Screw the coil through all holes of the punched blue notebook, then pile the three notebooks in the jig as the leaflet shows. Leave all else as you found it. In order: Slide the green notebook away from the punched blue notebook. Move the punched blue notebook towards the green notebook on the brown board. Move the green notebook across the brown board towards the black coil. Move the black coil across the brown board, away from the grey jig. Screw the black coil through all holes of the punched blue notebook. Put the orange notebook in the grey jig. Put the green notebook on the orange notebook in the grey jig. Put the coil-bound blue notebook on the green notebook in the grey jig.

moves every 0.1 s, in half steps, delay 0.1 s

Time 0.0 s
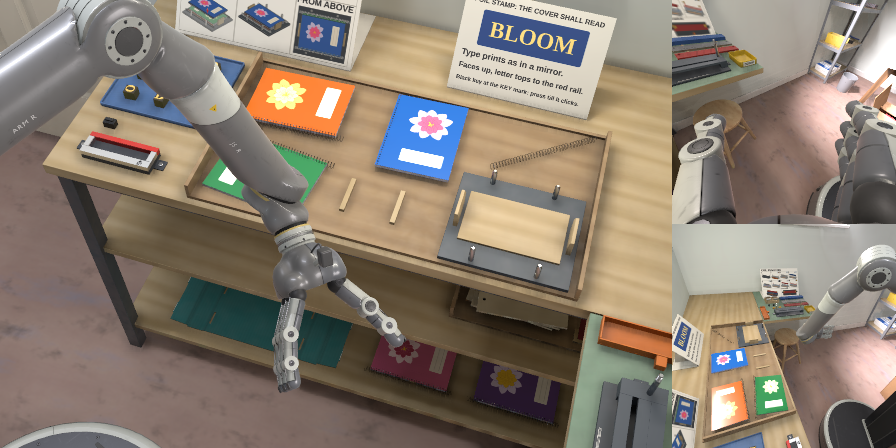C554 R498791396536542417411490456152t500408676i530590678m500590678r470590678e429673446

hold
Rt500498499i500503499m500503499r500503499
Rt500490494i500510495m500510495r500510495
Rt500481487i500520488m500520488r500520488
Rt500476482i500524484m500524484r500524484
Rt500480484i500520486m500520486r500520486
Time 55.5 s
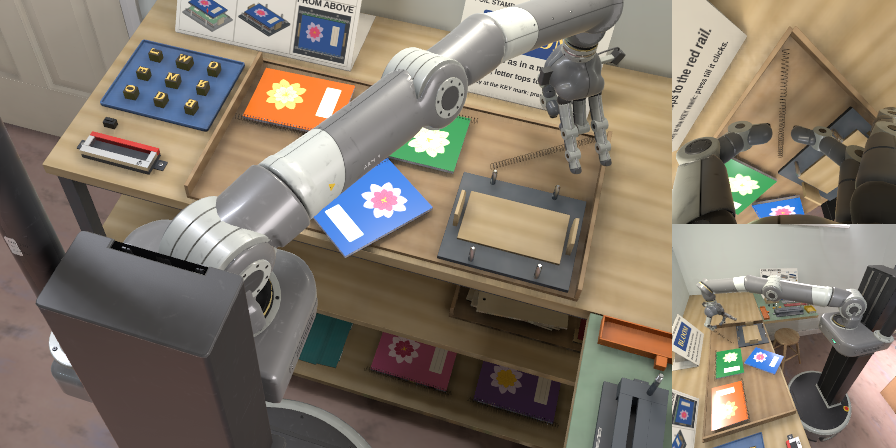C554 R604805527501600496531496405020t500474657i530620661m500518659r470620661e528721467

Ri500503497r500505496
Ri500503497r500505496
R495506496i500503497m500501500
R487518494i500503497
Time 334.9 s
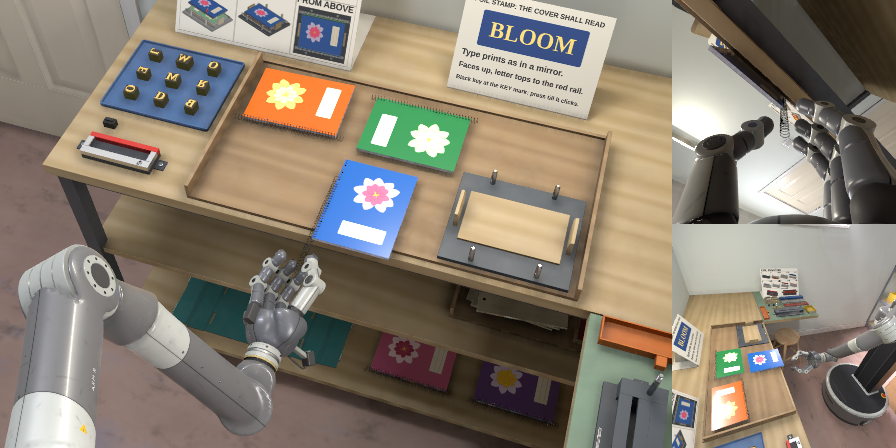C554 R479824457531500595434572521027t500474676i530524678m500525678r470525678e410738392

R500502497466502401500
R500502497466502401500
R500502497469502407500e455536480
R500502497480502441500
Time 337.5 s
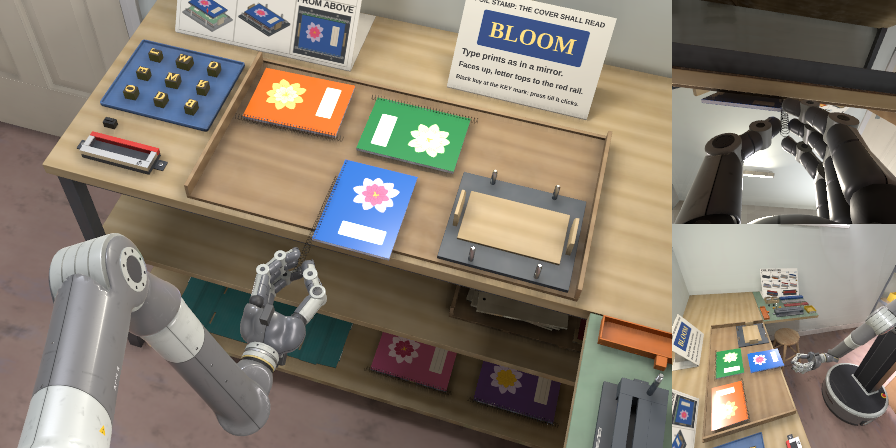C554 R479825457532500595405497532008t500485675i530506677m500516679r470507676e423732394

R502498501533498600500
R502500501534498601500
R503502500534498601500
R503500500536498600500
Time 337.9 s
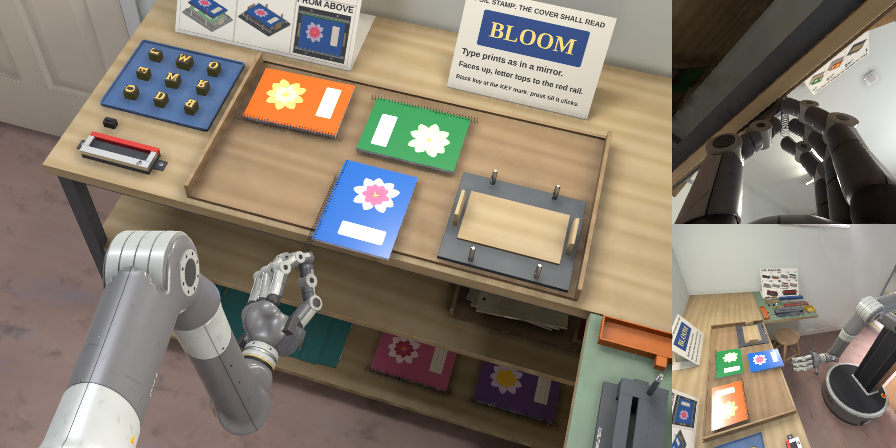C554 R479824457533500594438425522008t500485675i530505676m500516679r470507676e441727392

R500500500534498599500
R500502500533498600500
R501502498534498601500
R501502498536498600500
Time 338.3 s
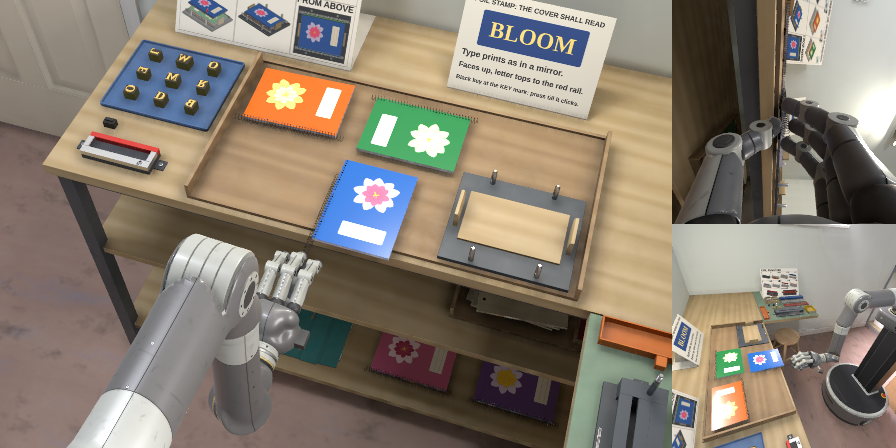C554 R479824458533500594509400497008t500485675i530505676m500516679r470507676e460726387

R500502500536498600500e571512462
R500502500534496601500
R500502500533496600500
R503500500534498599500e564524451
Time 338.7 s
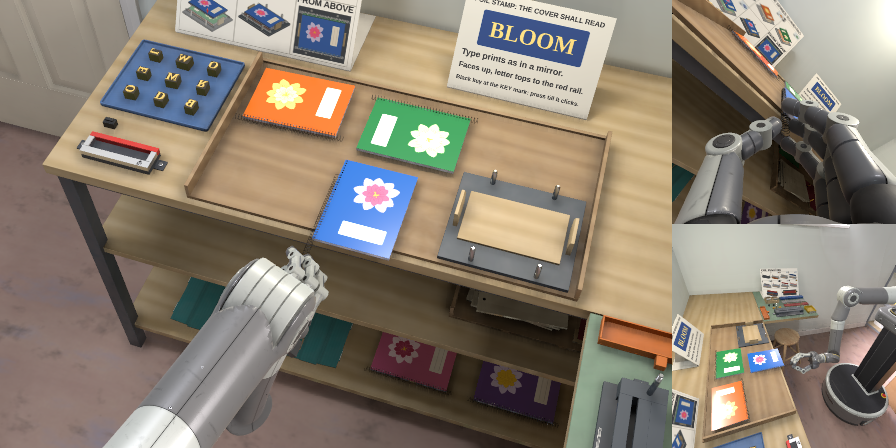C554 R479824458533500595575439474008t500485675i530505676m500516679r470506676e477729378

R501502498536498600500
R498504499534498601500e553534450
R498504499534498601500
R500502500534498599500
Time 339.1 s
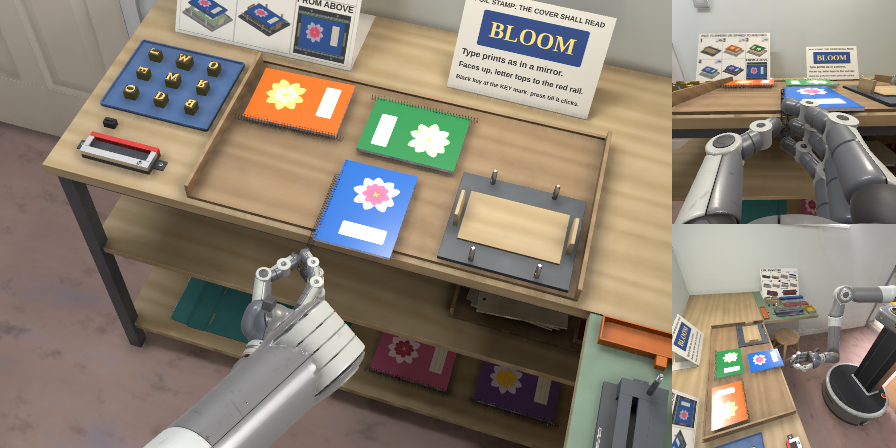C554 R480824458533500594593517468008t500485675i530505676m500516679r470506676e490735367

R501502498534498599500e543540442
R500502497534498601500
R498502499534496601500e533544442
R500500500529498576500
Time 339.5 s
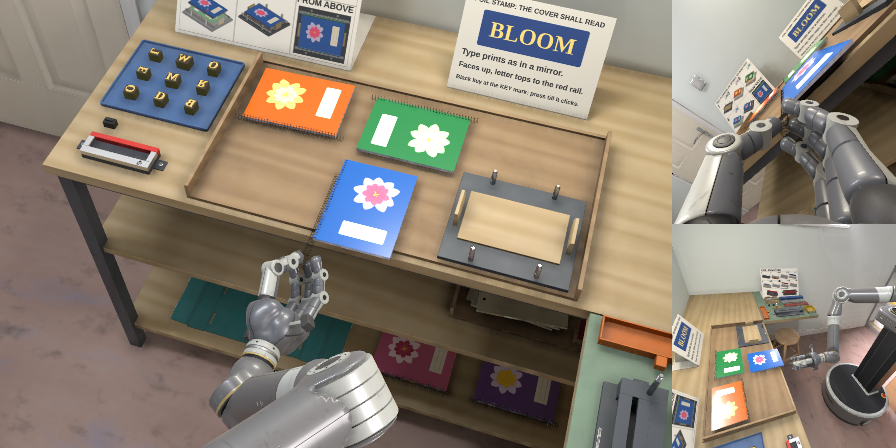C554 R480824458533500594552583481008t500485675i530505676m500516679r470506676e500744354

R498502499513498536500
hold
hold
R500500500
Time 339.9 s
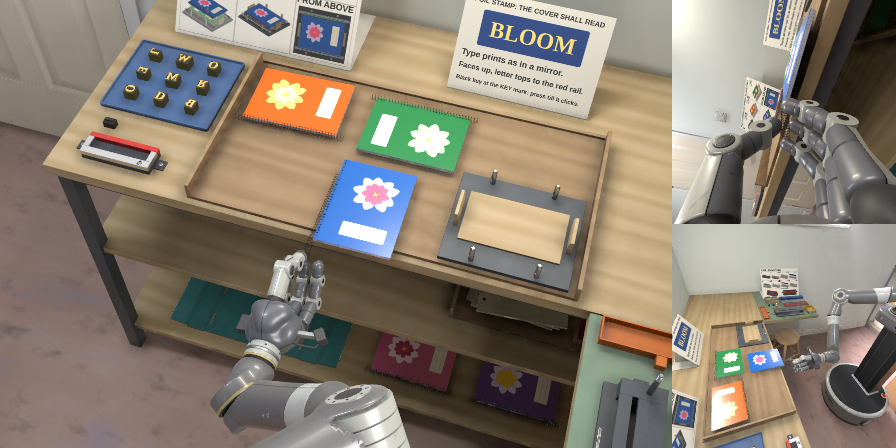C554 R480824458532500595520598493008t500485675i530505676m500516679r470506676e504749348

hold
hold
R499500502t500507498i500499500m500490497
hold
hold
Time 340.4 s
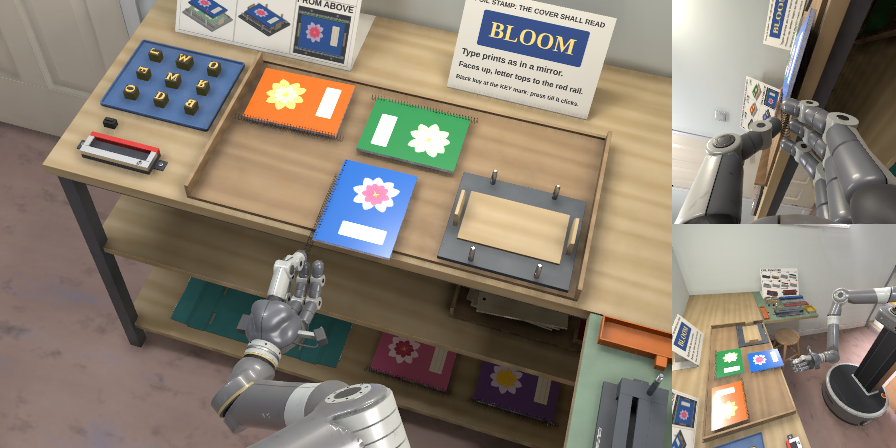C554 R479824458532500595520598493008t500485676i530505676m500516679r470506676e503749348

hold
Rt500506498m500491497r500499500
Rt500502499m500497499
R500500500498500496500t500499500i500501500m500501500r500501500
R500500500498500493500t500498500i500503500m500502500r500503500
R500500500497500485500t500496500i500504500m500503500r500505500
R500500500491500473500t500496499i500505500m500504499r500506500e490484523
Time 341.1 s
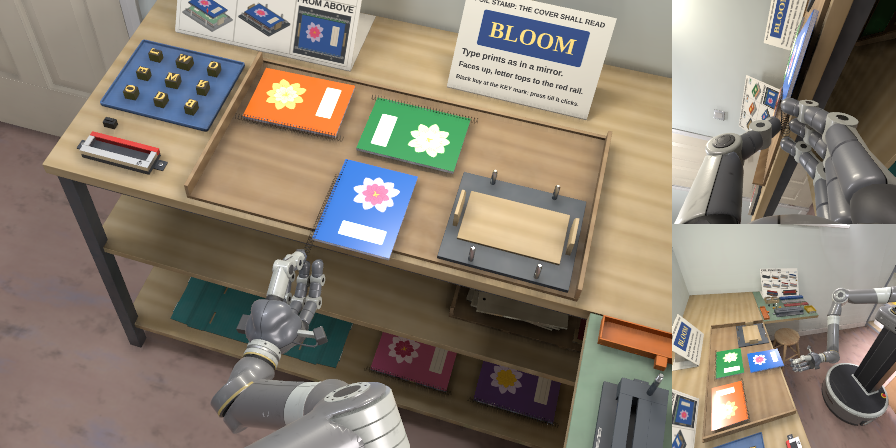C554 R479824458532500595523597492011t500484676i530505676m500518679r470507676e503749348

R498500499479500443500t500489499i500516501m500509499r500514501
R498500499469500414500t500491500i500516502m500506500r500513502
R500500500466500401500m500504500r500511502e460460560
R500500500467500400500t500498501r500506501
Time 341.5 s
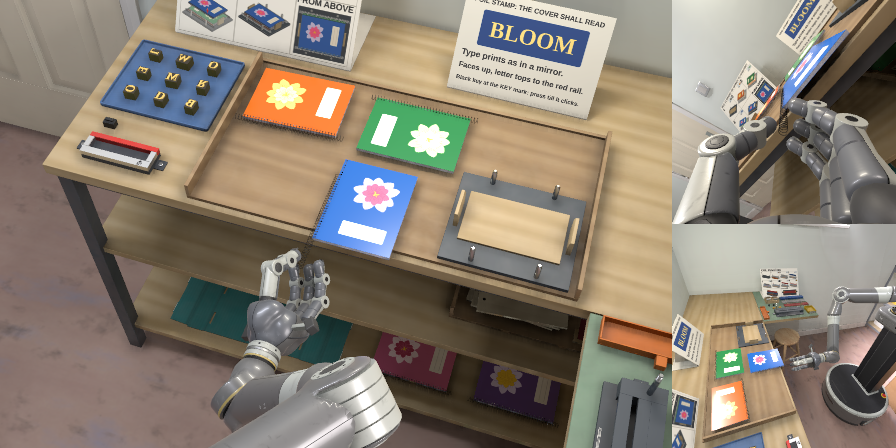C554 R479825458531501595561577480025t500476675i530518677m500525678r470518677e500742356

R499500502466502399500t500499500i500503500m500500499e450462560
R500500500466502399500
R500498500467502400500
R500500500467502400500e436470554
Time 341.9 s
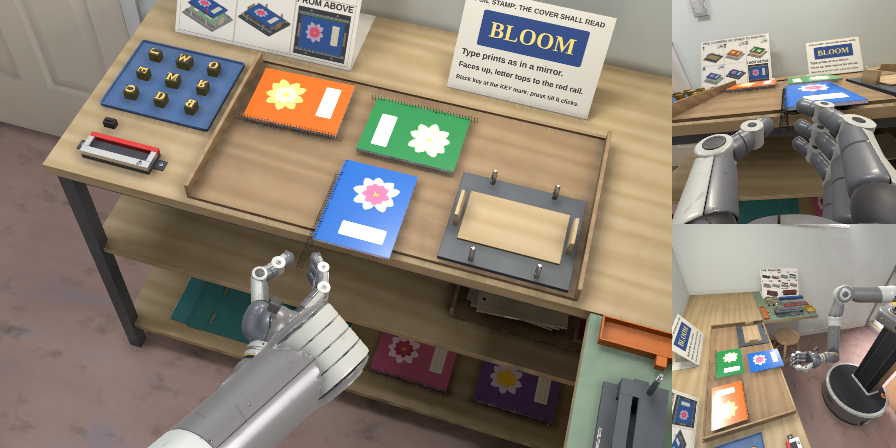C554 R479825458531500595595505469028t500473676i530524678m500525678r470524678e489734369

R500500500466502401500
R497500500466502401500
R500500500466502399500
R500500500466502399500e422488543
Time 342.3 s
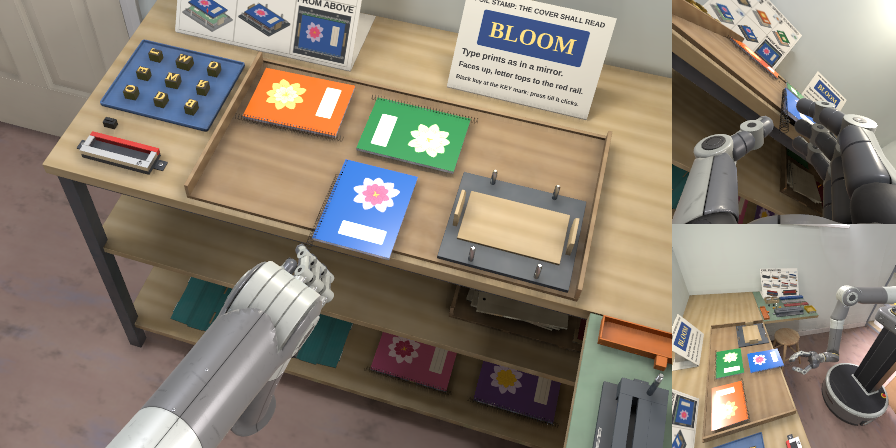C554 R479824458531500595569431477028t500473676i530525678m500525678r470524678e475728379

R500500500466502401500
R498502499466502401500
R498502499467502400500
R498500499467502400500e411506529
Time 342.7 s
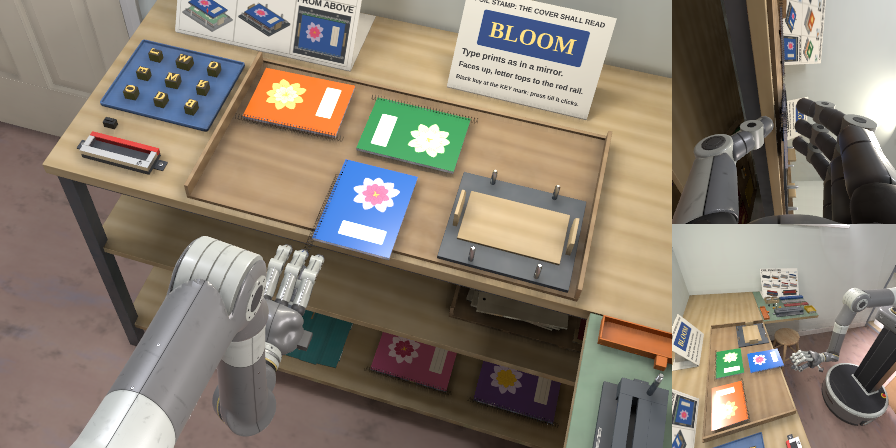C554 R480824457531500595499400500028t500473676i530525678m500525678r470524678e458726388

R498502499466502401500
R498502499464502400500
R501500498466502399500
R501500498467502400500
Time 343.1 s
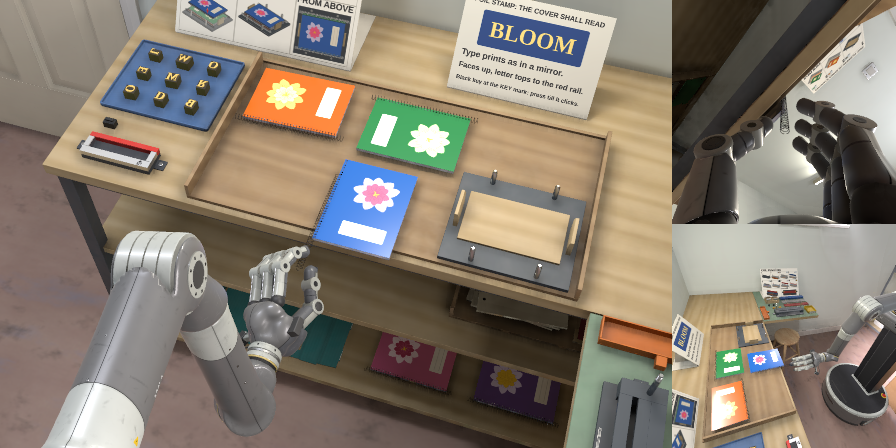C554 R479824457530500595430433523028t500473676i530525678m500525678r470524678e439728393

R498502499467502400500
R498502499467502400500
R500502497467502400500
R501502498467502400500
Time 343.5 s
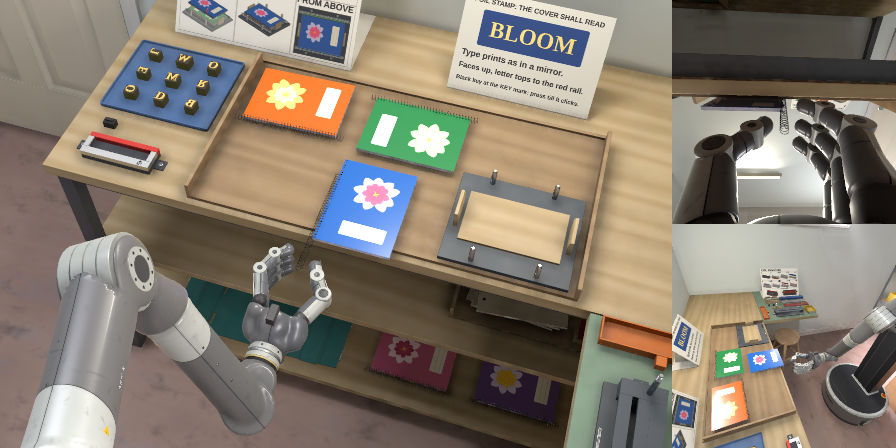C554 R479824457530500595405508530028t500473676i530525678m500525678r470524678e421733394

R501502498467502400500
R500502497467502400500
R500502497467502400500e441536484
R500502497467502400500
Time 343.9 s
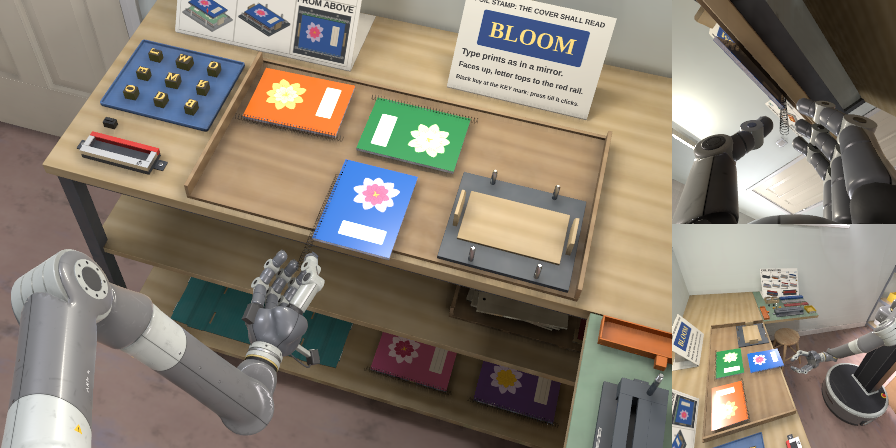C554 R480824457530500595441578519028t500473676i530525678m500525678r470524678e405741391

R500502497467502400500
R498500499469502407500e455532480
R500500500482502442500
hold
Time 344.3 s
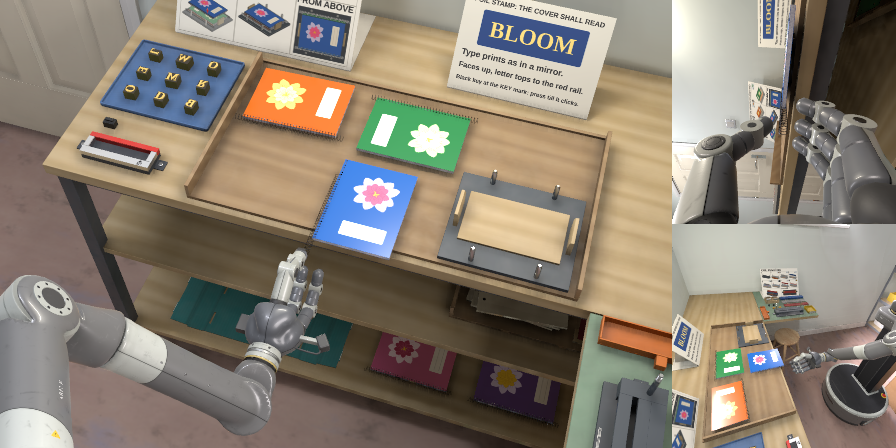C554 R479824457531500595512599496028t500473676i530525678m500525678r470524678e394749387

R500502500498500499500
hold
hold
R501500498502500501500t500504500i500496500m500497500r500496500
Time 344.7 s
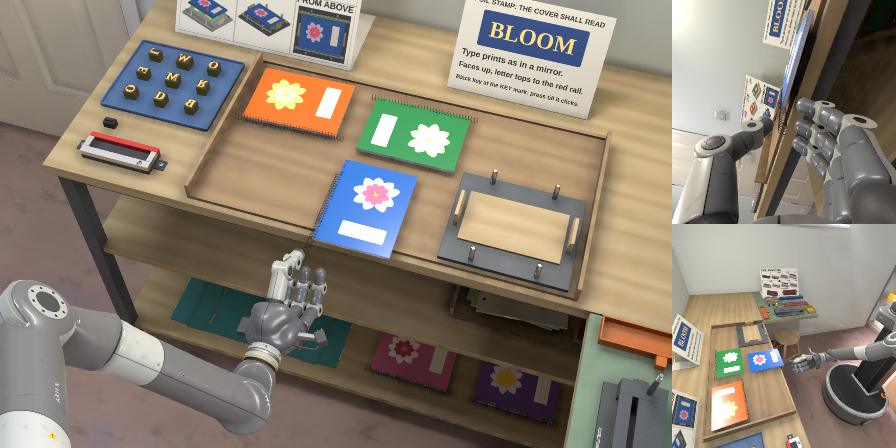C554 R479824457531500595520598493028t500473676i530525678m500525678r470524678e393750386

Rt500505500i500495500m500496500r500495500
R500500500502500504500r500495500
R500500500502500507500t500505500i500495500m500496500r500495500
R500500500505500517500t500505500i500495500m500496500r500495500
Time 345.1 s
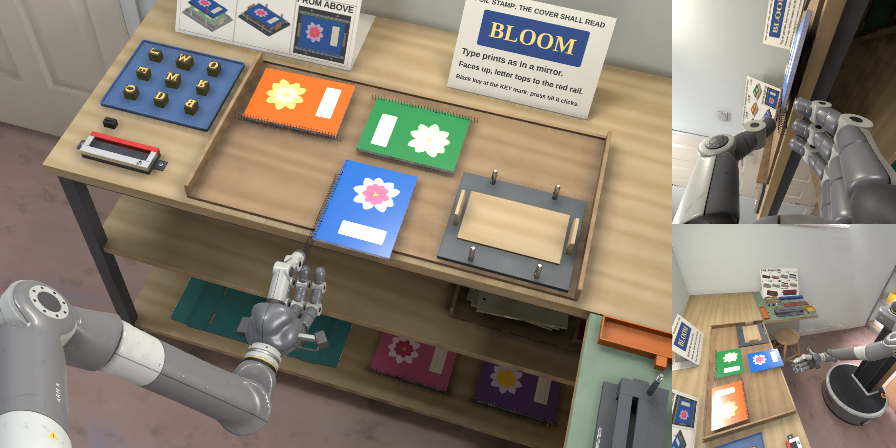C554 R480824457531500595518598494021t500477676i530520678m500522678r470520678e393750386

R500500500509500527500i500495500m500496500r500495500
R500500500519500556500t500504500i500495500m500496500r500495500
R502500501528500586500t500505500i500495500m500496500r500495500e545464520
R502500501533500600500i500495500m500496500r500495500
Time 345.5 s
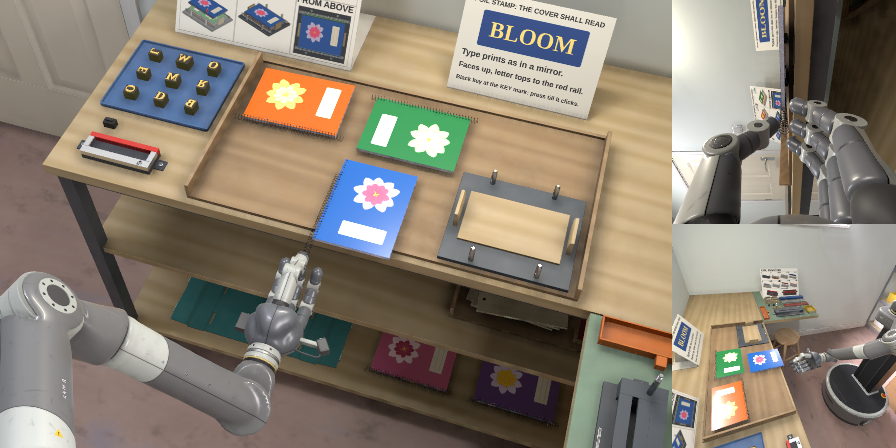C554 R479825457531500595484599505012t500482676i530515678m500517678r470514678e396747388

R502498501534500601500t500499500i500495500m500499500r500495500
R500500500533498600500t500499500i500495500m500501500r500495500e563460517
R500500500533498600500t500502500i500500499m500499500r500499500
R502500501533498600500t500506498i500499499m500497499r500499499
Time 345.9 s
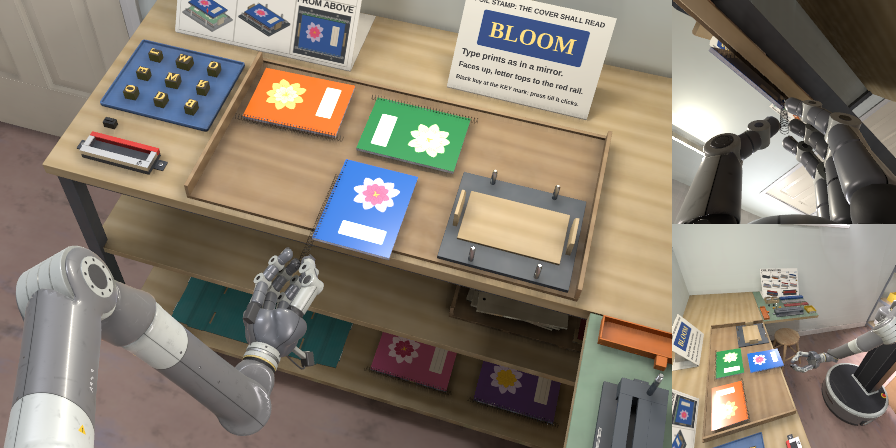C554 R479825457532500595421555526011t500482676i530509678m500517678r470509678e409739392

R502500501534498601500t500510497i500498499m500495499r500498499
R502500501534498601500t500510496i500497499m500494498r500497498
R502500501533498600500m500493498
R500498500533498600500i500498499m500492497r500497499
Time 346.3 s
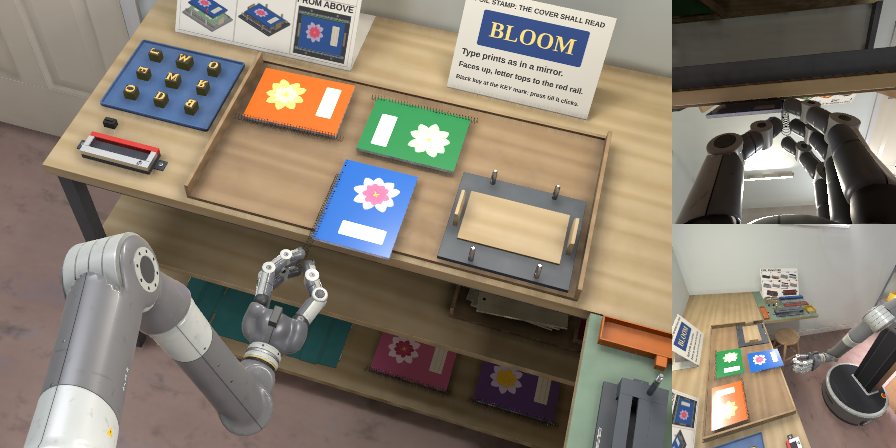C554 R480825457532499595408476531008t500486675i530507677m500517678r470507677e425732394

R500498500533498600500m500491497
R503500500533498600500r500499500
R503500500533498600500
R502500501533498600500
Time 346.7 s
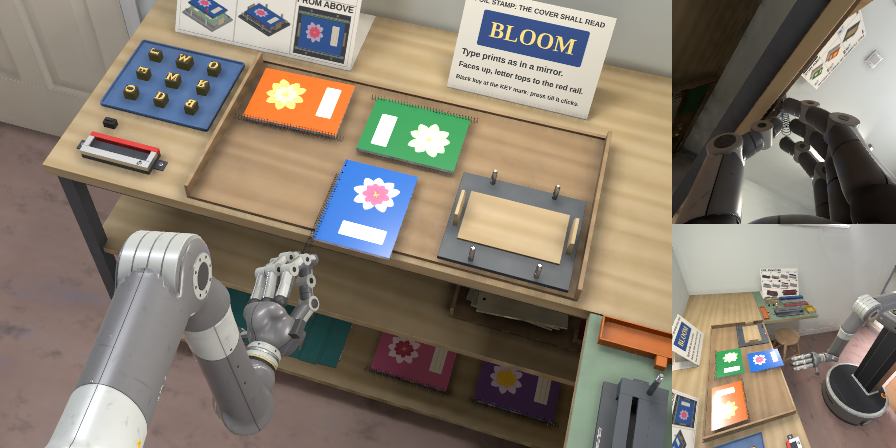C554 R480824457532500595453413515007t500486675i530506676m500517678r470505676e443727392

R500502500533498600500
R500502500534498601500
R500502500534498601500
R501500498533498600500
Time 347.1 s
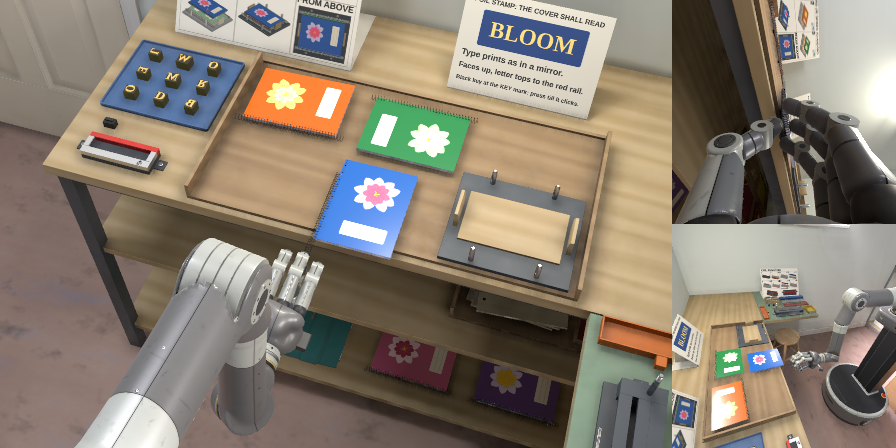C554 R480824458532499595528405490007t500486675i530506676m500517678r470505676e462726386

R501502498533498600500
R500502500533496600500e566516458
R500502500533496600500
R500502500534498601500e561524452
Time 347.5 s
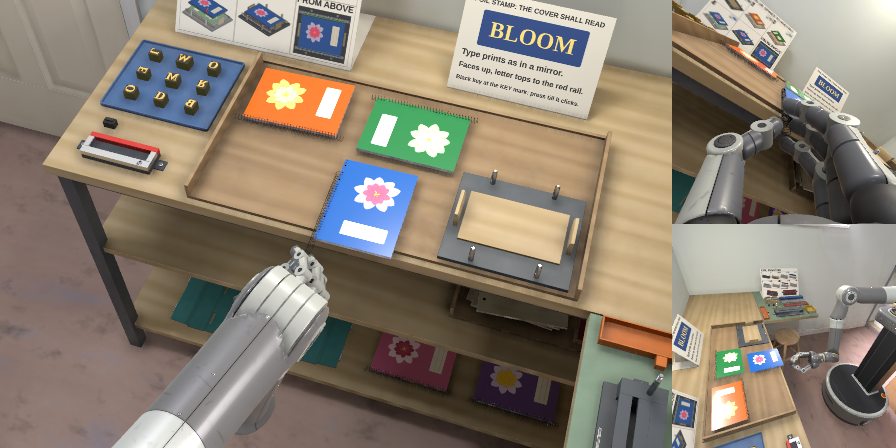C554 R480824458532500595585456471007t500486675i530506676m500517678r470505676e479729377

R501502498534498601500
R500504500533498600500e554530448
R498504499533498600500
R498502499534498601500e545540444
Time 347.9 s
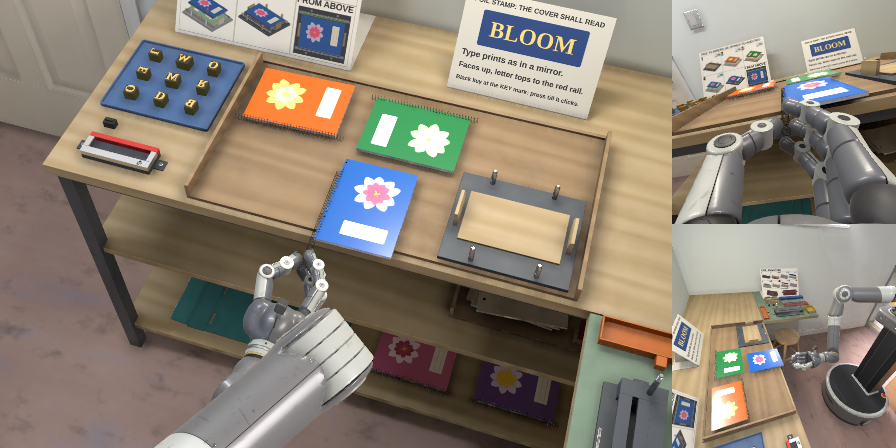C554 R480824458532500595588536470007t500486675i530506676m500517678r470505676e492735366

R501500498536498600500
R500502500534498599500e535542443
R498504499531498593500
R498500499520498559500
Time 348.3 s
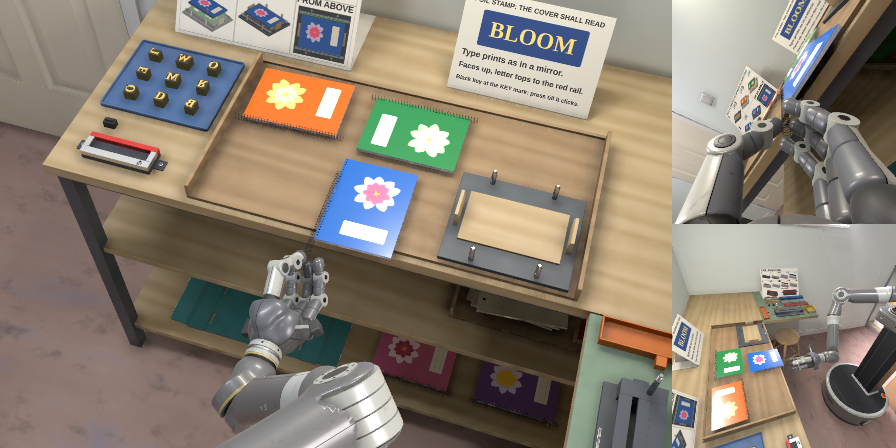C554 R480824458532500595536592488007t500486675i530506676m500517678r470505676e501745353

hold
hold
R497502500t500505498r500501500
Rt500502500i500502501m500493498r500502501
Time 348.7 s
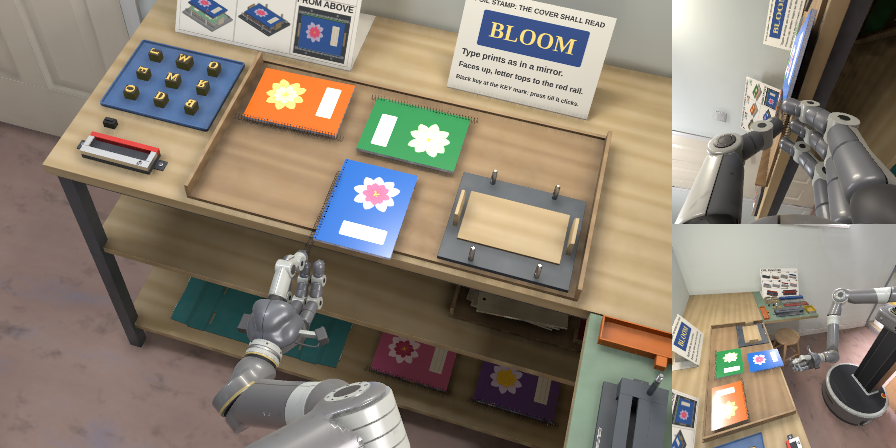C554 R480824458531500595520598493007t500486675i530506676m500517678r470505676e503748348

Rt500501500r500503501
R498502499
Rm500494498
Rt500503499
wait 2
Rt500502499m500497499
Rt500499500m500499500e503506492
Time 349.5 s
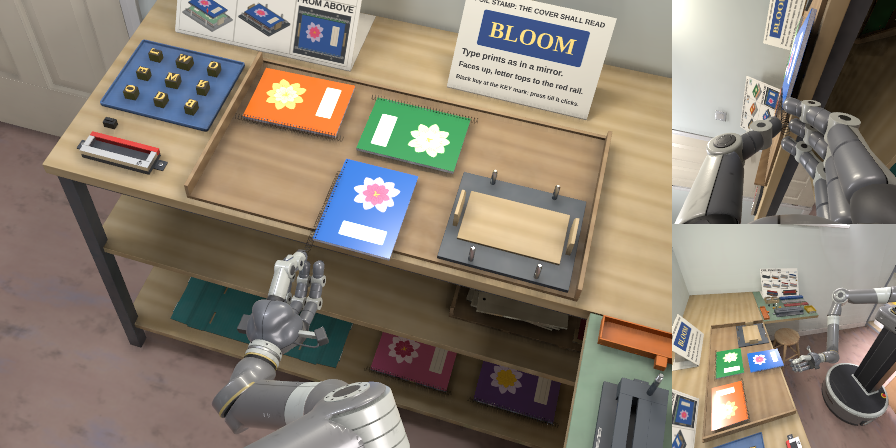C554 R480825458531500595520598493008t500485676i530508677m500517678r470508677e503749348

R500500500498500496500t500498500i500502500m500502500r500502500e506512487
R500500500498500493500t500497500i500503500m500503500r500503500e503506492
R501500498497500485500t500496500i500505500m500504500r500505500e499494504
R500500500491500473500t500492500i500511501m500508500r500511501
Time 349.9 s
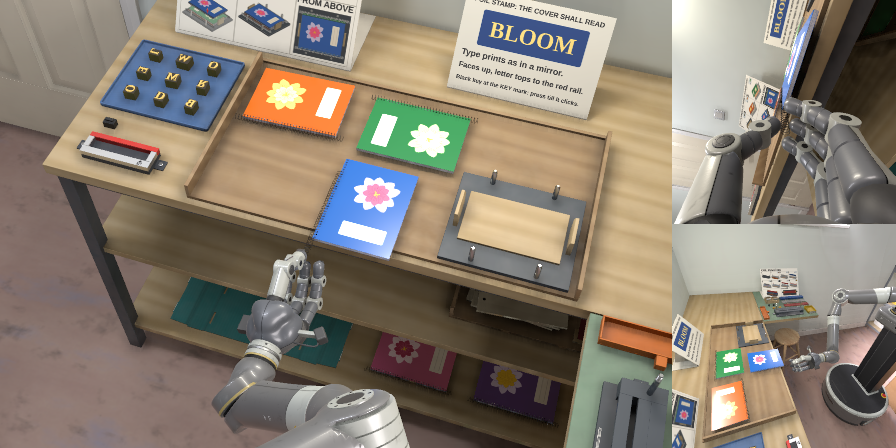C554 R480825458531500595523597492012t500483676i530509677m500518679r470509677e504750347

R500498500479500443500t500491500i500513501m500508500r500514501
R500500500472500414500i500511501m500503500
R499500502467500400500e467454558
R499500502466500399500i500503500r500503500
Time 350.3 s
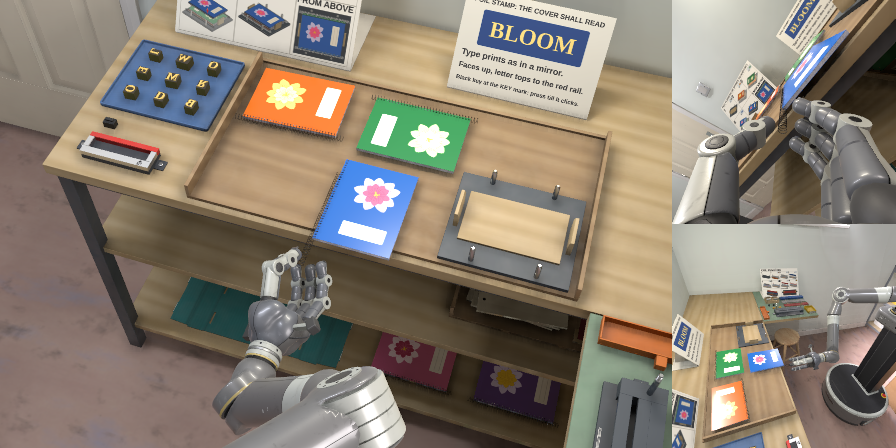C554 R480825458531500595561577480027t500475676i530521678m500526679r470521678e501745353

R500498500467500400500e456456559
R500500500467502400500i500501500
R500500503467502400500
R500500503466502399500e441468555
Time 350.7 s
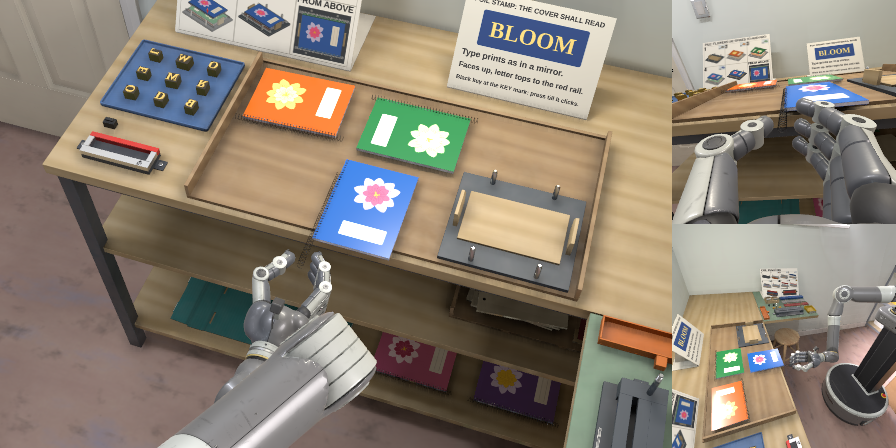C554 R480825458530500595595506470028t500473676i530524678m500524679r470524678e491735366

R500500500467502400500
R498500499467502400500e431476552
R500500500467502400500
R499498502467502400500
